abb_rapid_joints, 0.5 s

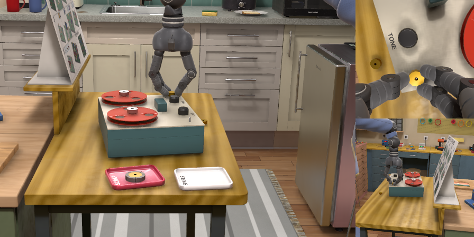R joints 123 36 -113 117 -76 22 162, 674 -165 104, 0 0 -100, 100 9 0, 12, tips 0 -19 177, 15 17 178, -15 14 178. Torso joints 549. Base. Camera 355 1443 512, 18 -94 -29, -98 -19 2
MoveAbsJ [122.9,36.4,-113.0,116.6,-76.4,22.1,162.2], vmax, fine, tool0;
g_MoveTo 12.3;
Set_thumb [0.0,-19.2,176.5];
Set_index [15.2,16.8,177.7];
Set_middle [-15.2,14.3,177.6];
Set_torso [549.0];
Set_base [0.0,0.0,0.0];

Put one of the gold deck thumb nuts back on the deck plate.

MoveAbsJ [125.9,35.4,-117.1,116.7,-72.9,23.3,130.8], vmax, fine, tool0;
g_MoveTo 21.2;
Set_thumb [0.0,-22.7,176.6];
Set_index [15.2,22.3,177.7];
Set_middle [-15.2,19.9,177.7];
Set_base [0.0,0.1,0.0];
